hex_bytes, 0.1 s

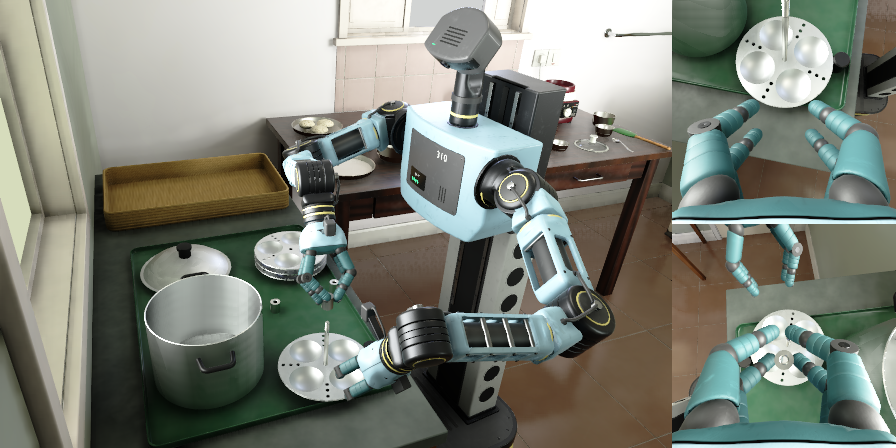R 12 591 793, 16 77 -61, -97 0 -25, 5, tips 19 -12 129, 19 9 128, -19 16 130, -19 -16 130. L 72 661 666, -30 82 49, 86 0 52, 50, tips 19 33 131, 19 -33 131, -19 -33 131, -19 33 131. Base. Camera 767, 2 49 87, 100 -4 0

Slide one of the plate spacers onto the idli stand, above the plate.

82C80982580A7FF7F5EA58008377F68007B67EB8007B97EB80083A7E88008008008008008008D0800800800800800800800800800800800800800800800
